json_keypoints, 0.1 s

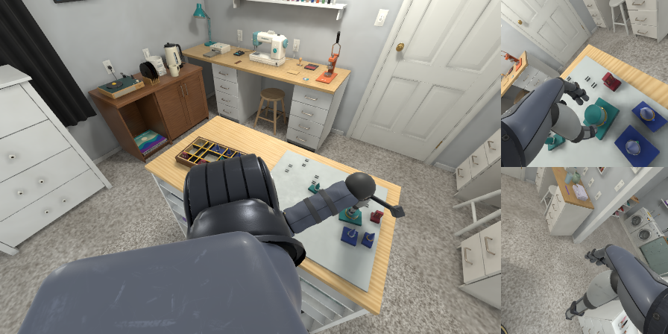R 496 -113 1293, 0 0 -100, 100 0 0, 96, tips 15 -12 123, 21 106 124, 4 106 125, -13 107 122, -28 104 102. L 505 389 934, 0 1 -100, -85 -53 -1, 48, tips 15 -15 125, 23 -78 126, 6 -78 126, -10 -40 66, -21 -39 59. Base. Head 79 46. Camera 65 79 1540, 13 68 -72, 98 -19 0
{"right": {"points": [495.8, -113.1, 1412.8, 437.8, -113.1, 1292.8, 553.8, -113.2, 1292.8], "thumb": [14.9, -12.1, 123.1], "index": [21.1, 105.7, 124.2], "middle": [3.9, 106.3, 125.3], "ring": [-12.5, 106.7, 121.6], "little": [-28.1, 104.4, 102.2]}, "left": {"points": [504.8, 388.0, 1054.4, 476.5, 370.6, 934.2, 534.3, 406.7, 934.6], "thumb": [14.7, -15.0, 124.6], "index": [23.4, -78.5, 125.7], "middle": [6.4, -78.0, 125.8], "ring": [-9.9, -40.2, 65.7], "little": [-21.5, -38.7, 59.4]}, "base": [0.0, 0.0, 0.000], "head": [1.382, 0.805]}

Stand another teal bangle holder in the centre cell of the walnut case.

{"right": {"points": [495.9, -113.4, 1412.6, 438.0, -113.4, 1292.6, 554.0, -113.4, 1292.6]}, "left": {"points": [505.2, 388.3, 1051.3, 476.3, 370.6, 931.3, 534.1, 406.3, 931.4], "thumb": [14.8, -15.1, 124.6], "index": [23.4, -78.7, 125.7], "middle": [6.4, -78.1, 125.7], "ring": [-10.0, -40.3, 65.8], "little": [-21.4, -39.3, 59.0]}, "head": [1.381, 0.806]}
